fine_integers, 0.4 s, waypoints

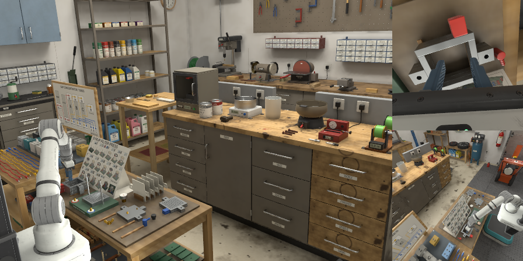R 417 571 107, 3 14 -99, 17 97 15, 42. Base. Camera -426 -1359 954, 68 68 -29, 70 -72 -5
41689,57095,10665,2733,31037,2286,4176,0,0,0

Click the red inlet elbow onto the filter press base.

45021,65720,10500,-7655,29113,1047,4175,11,1,-1
